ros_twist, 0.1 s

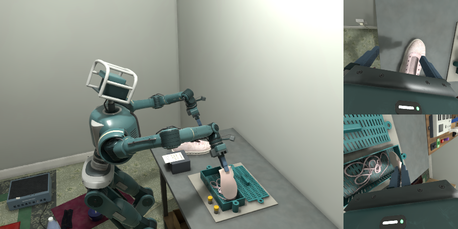R 573 -315 173, 22 -62 -75, 9 -76 65, 6. L 541 206 161, 35 0 -94, -1 -100 0, 110. Base. Camera 205 -1525 1133, 8 88 -46, 99 -11 -4

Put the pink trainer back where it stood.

right_twist: {linear: {x: -0.012, y: 0.048, z: -0.136}, angular: {x: 0.10, y: 0.00, z: 0.00}}
right_gripper: {position: 0.000}
left_twist: {linear: {x: -0.156, y: -0.144, z: -0.046}, angular: {x: -0.01, y: -0.05, z: 0.01}}
left_gripper: {position: 0.110}
cmd_vel: {linear: {x: 0.000, y: 0.000}, angular: {z: 0.00}}
